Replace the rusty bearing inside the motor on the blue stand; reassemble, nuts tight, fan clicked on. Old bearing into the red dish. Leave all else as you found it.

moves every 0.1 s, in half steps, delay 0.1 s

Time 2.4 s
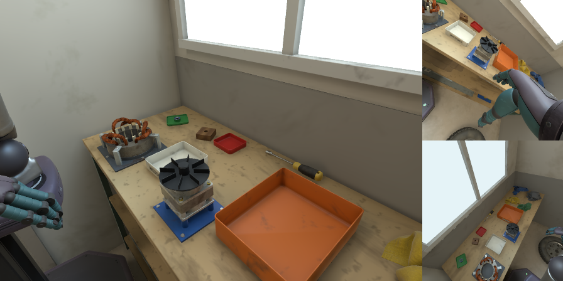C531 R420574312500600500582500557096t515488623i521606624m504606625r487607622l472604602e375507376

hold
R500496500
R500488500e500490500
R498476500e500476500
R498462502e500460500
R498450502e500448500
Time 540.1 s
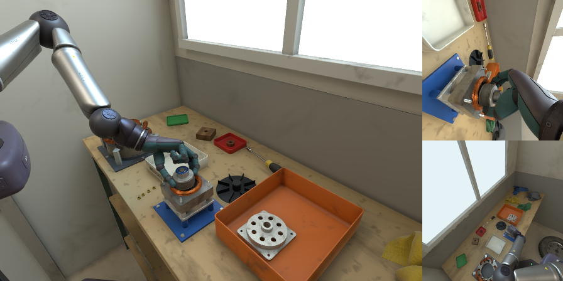C531 R477602376546573449578496563050t515513624i523580625m505577625r490541557l478541552e385513435

R501440507491500500500
R501410507493500501500t500536490i498480496r499501499
R499380506
R512372523
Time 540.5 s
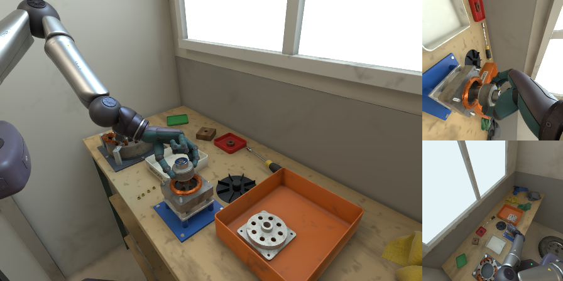C531 R477593377545571446578499563050t517513624i524580626m505577625r490542556l478542551e381506434

R529384548500498500500t499536490r500501500
R549416580500496500500
R567448605500492500500
R575472620500492500500
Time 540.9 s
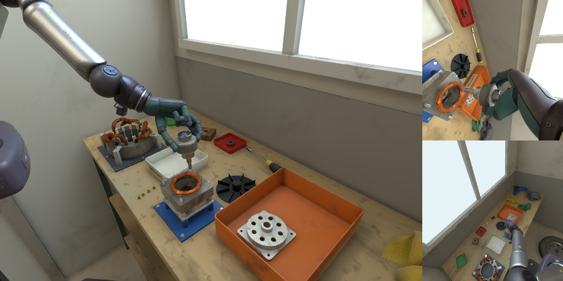C531 R482577384545571446577500564050t517513624i524580625m505577625r490543556l478542551e376486424

R579486626500492500500
R581496627504492502500t499536490
R581508627511492509500
R576520614520492518500
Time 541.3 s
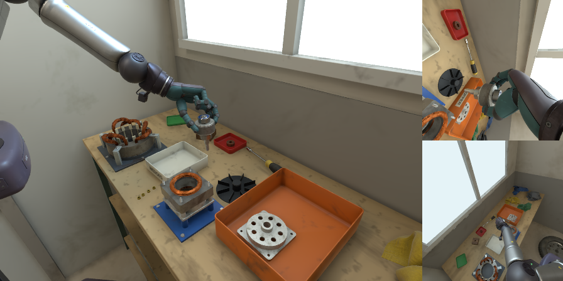C531 R494576404547571448574500567050t516513624i524580625m505577625r490543556l478542551e380484422

R568532597530492527500
R562536581536494532500
R553538568541494536500
R545538556543496537500
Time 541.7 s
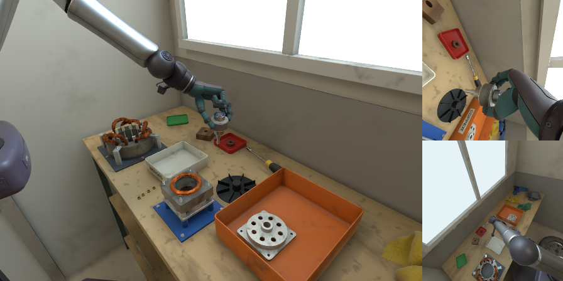C531 R503582418539581457572502569050t516513624i524580626m505577625r490543556l478542551e398479411

R540536547544496538500
R535540538547496541500e662538317
R534546531553496548500e662574303
R532552526558498555500e657614295
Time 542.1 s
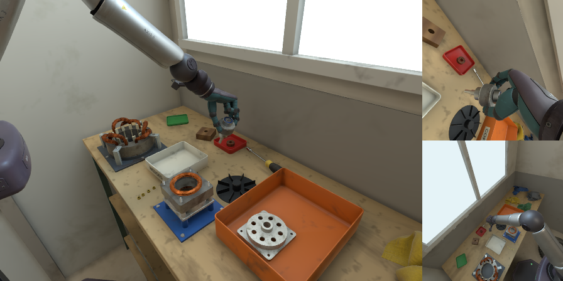C531 R509592427519596478570502571050t515513624i524579625m505577625r490543556l478542551e423478387

R528556515565498560500
R524558504568500564500
R520560494571502565500
R518564489572502568500
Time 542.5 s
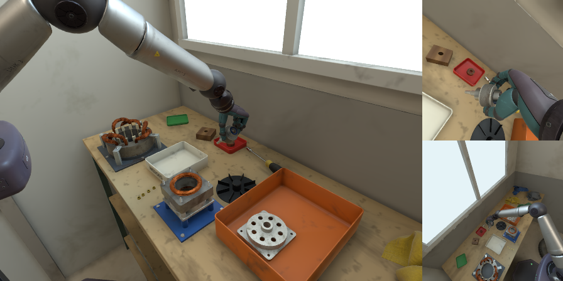C531 R512602431488599508569502572050t513513624i523579625m505577626r490543556l478542551e445497358

R514572489568502564500
R509580489561502559500
R504580491549502547500
R501572492537502534500t506536491m501481494
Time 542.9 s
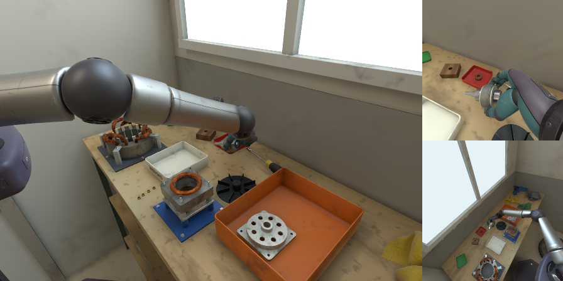C531 R514613430458582539569501572050t511513624i523579625m505577626r490543556l478542551e454529341

R500550496523500522500
Rt508537491
hold
R496500498
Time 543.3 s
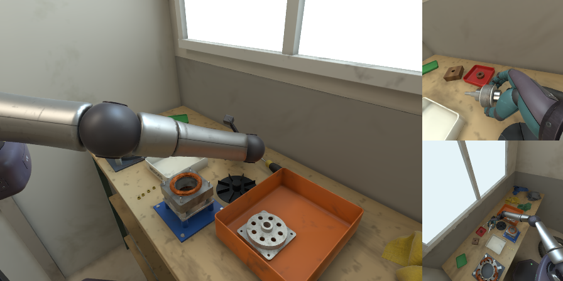C531 R514621430449571549569500572050t511513624i524578625m506577625r490543556l478542551e454547343

hold
Rt508537491m500482495
hold
hold
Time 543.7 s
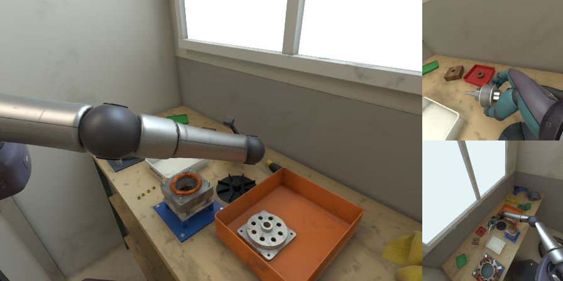C531 R513621430449571549569500572050t512513624i524578625m506577625r490543556l478542551e454548343

R497494501
R495494502
Rt508537491
hold
hold
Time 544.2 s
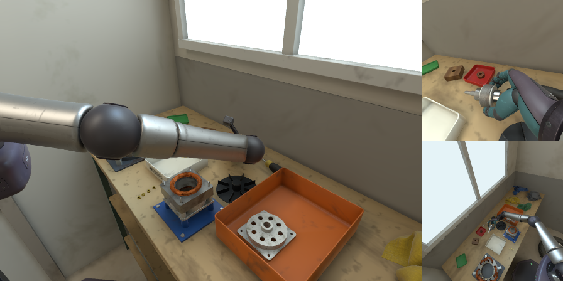C531 R513621430449571549569500572050t513513624i524579625m506577626r490543556l478542551e454548343

hold
R500502500505500504500
R500510500507500508500
R500518500510500511500
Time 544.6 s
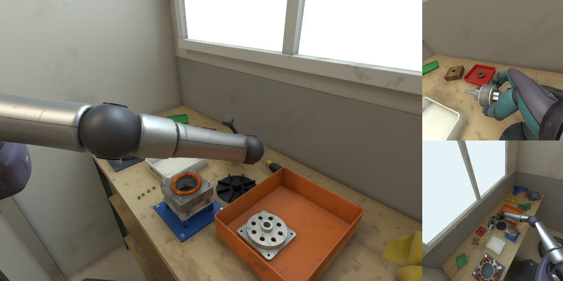C531 R513621430449571549569500572050t515512624i524579625m506577625r490543556l478542551e454548343

R498522499512500512500
R499514497
R499508497
hold
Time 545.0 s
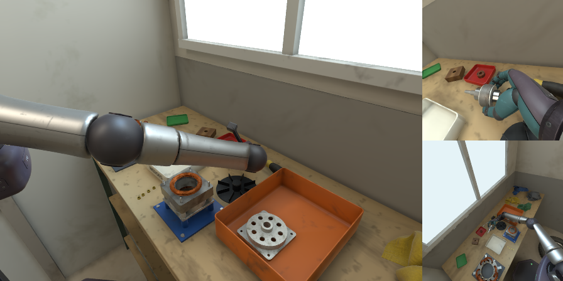C531 R513624431445565552569501572050t515512624i523579625m506577625r490543556l478542551e453555346

hold
hold
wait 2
R496498498
hold
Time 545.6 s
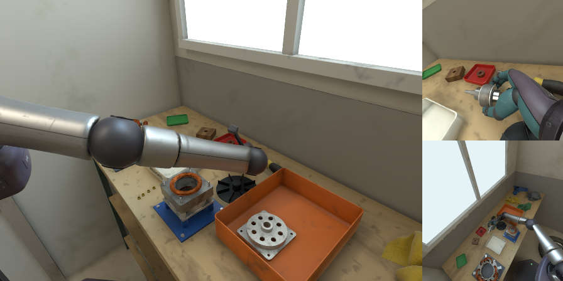C531 R513625431444564553569500572050t515512624i523579625m506577625r490543556l478542551e453556347

R496500498
R498500499
R498502499
R498502499
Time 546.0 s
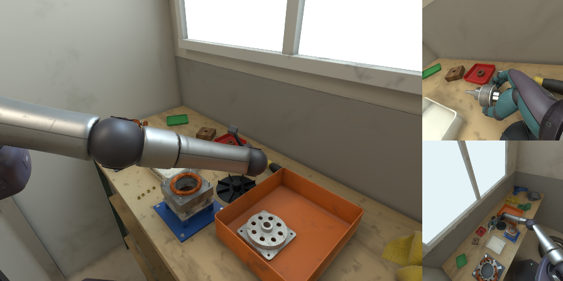C531 R513626431444564553569500572050t515512624i523579625m506577625r490543556l478542551e453556347

R498502499
R498502499
R498502499
hold
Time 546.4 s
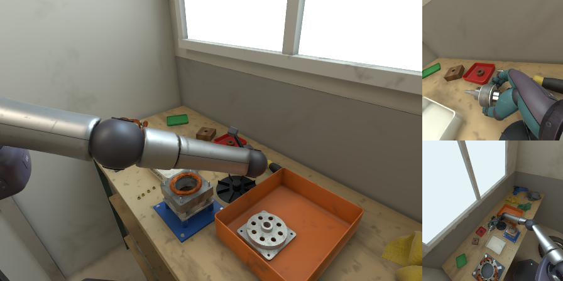C531 R513627431444564553569500572050t515512624i523579625m506577625r490543556l478542551e452557348

R498500499
R498502499
R498504499
hold
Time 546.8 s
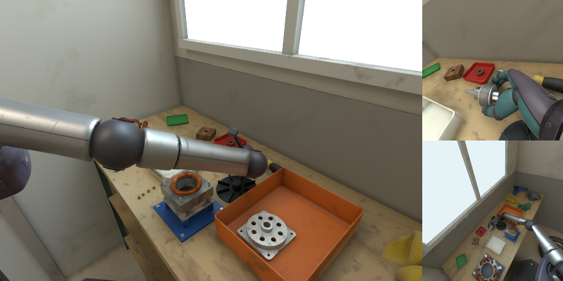C531 R513628431444564553569500572050t517512624i524579625m506576625r490543556l478542551e452558349

R496494498
Rt501538490m500485495
hold
hold
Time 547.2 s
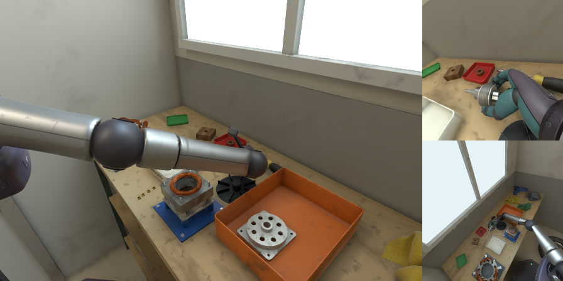C531 R513628431444564553569500572050t517512624i524579625m506576625r490543556l478542551e452558349

hold
hold
hold
hold
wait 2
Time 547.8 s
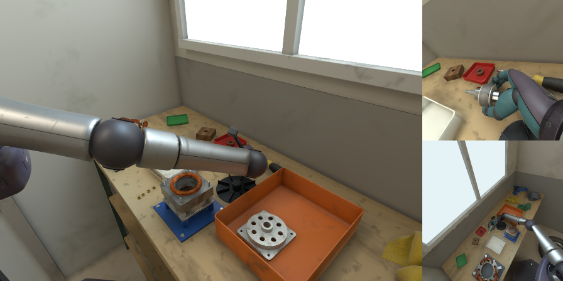C531 R513627430444564553569500572050t516513624i524579625m506576625r490543556l478542551e452558348

R496498500t502527495i498486498m500488497
Rt500508500i500496500m500496500
Rt500499500i500501500m500501500
Rt500497500i500503500m500503500
Rt501495500i500506500m500506500
Rt500486499i500517499m500516499r500498504l500499501
